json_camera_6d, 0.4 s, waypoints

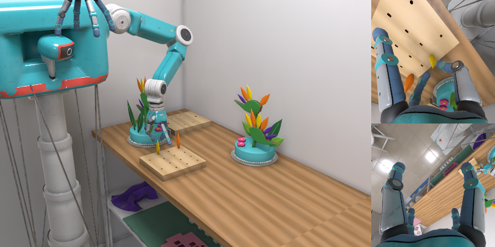R -259 -246 983, 0 93 37, 83 -21 52, 126, tips 0 -73 123, 72 0 123, 0 72 123, -72 0 123. L -116 59 1561, 1 93 37, -82 21 -53, 22, tips 0 18 123, 94 0 111, 0 -18 123, -96 0 108. Base. Camera 738, -1 -93 -37
{"right": {"position": [-0.259, -0.246, 0.983], "rotation": [-0.559, -0.306, 0.771, 0.829, -0.211, 0.517], "gripper": 0.126, "thumb": [0.000, -0.073, 0.123], "index": [0.072, 0.000, 0.123], "middle": [0.000, 0.072, 0.123], "ring": [-0.072, 0.000, 0.123]}, "left": {"position": [-0.116, 0.059, 1.561], "rotation": [0.570, 0.299, -0.765, -0.822, 0.214, -0.528], "gripper": 0.022, "thumb": [0.000, 0.018, 0.123], "index": [0.094, 0.000, 0.111], "middle": [0.000, -0.018, 0.123], "ring": [-0.096, 0.000, 0.108]}, "base": [0.000, 0.000, 0.000]}

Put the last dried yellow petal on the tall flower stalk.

{"right": {"position": [-0.260, -0.245, 0.983], "rotation": [-0.559, -0.305, 0.771, 0.829, -0.212, 0.517], "gripper": 0.126, "thumb": [0.000, -0.073, 0.123], "index": [0.072, 0.000, 0.123], "middle": [0.000, 0.072, 0.123], "ring": [-0.072, 0.000, 0.123]}, "left": {"position": [-0.116, 0.080, 1.568], "rotation": [0.570, 0.299, -0.765, -0.822, 0.214, -0.528], "gripper": 0.006, "thumb": [0.000, 0.009, 0.123], "index": [0.095, 0.000, 0.109], "middle": [0.000, -0.009, 0.123], "ring": [-0.096, 0.000, 0.109]}, "base": [-0.001, 0.000, 0.000]}
